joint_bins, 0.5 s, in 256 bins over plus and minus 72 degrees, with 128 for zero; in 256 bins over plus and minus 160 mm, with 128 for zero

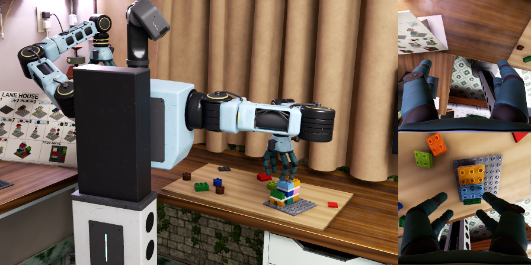R joints 94 96 -101 128 -94 86 -25, 336 -375 865, -2 0 -100, -55 -84 1, 61, tips 19 -38 131, 19 39 131, -19 30 130, -19 -30 130. L joints 126 62 -100 90 107 -112 120, 451 349 1107, 0 0 -100, 0 -100 0, 112, tips 19 66 131, 19 -66 131, -19 -66 131, -19 66 131. Torso joints 631. Base. Camera -1283 -651 1453, 91 32 -27, 33 -94 1

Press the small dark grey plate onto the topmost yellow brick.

125 88 131 101 141 117 206 126 128 128 128 128 128 128 128 129 129 128 126 128 128 128 128 129 128 128 128 255 128 128 128 128 128 128 128 128 128 128 128 128 128 128 128 128
